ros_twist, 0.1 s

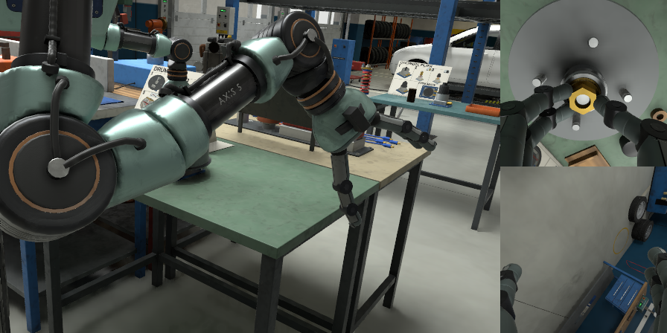R 460 -328 291, 69 -16 -71, 72 7 69, 126, tips 0 -75 145, 12 74 146, -12 74 147. L 395 558 145, 0 1 -100, -100 4 0, 20, tips 0 18 145, 12 -19 146, -12 -17 146. Base. Camera 26 -798 490, 40 86 -31, 91 -40 8

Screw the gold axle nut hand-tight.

right_twist: {linear: {x: 0.000, y: 0.000, z: 0.000}, angular: {x: 0.00, y: 0.00, z: 0.00}}
right_gripper: {position: 0.126}
right_thumb: {thumb_x: 0.000, thumb_y: 0.000, thumb_z: 0.000}
right_index: {index_x: 0.000, index_y: 0.000, index_z: 0.000}
right_middle: {middle_x: 0.000, middle_y: 0.000, middle_z: 0.000}
left_twist: {linear: {x: -0.003, y: -0.004, z: 0.001}, angular: {x: -0.01, y: -0.03, z: -2.05}}
left_gripper: {position: 0.005}
left_thumb: {thumb_x: 0.000, thumb_y: 0.000, thumb_z: 0.000}
left_index: {index_x: 0.000, index_y: 0.000, index_z: 0.000}
left_middle: {middle_x: 0.000, middle_y: 0.000, middle_z: 0.000}
cmd_vel: {linear: {x: 0.000, y: 0.000}, angular: {z: 0.00}}
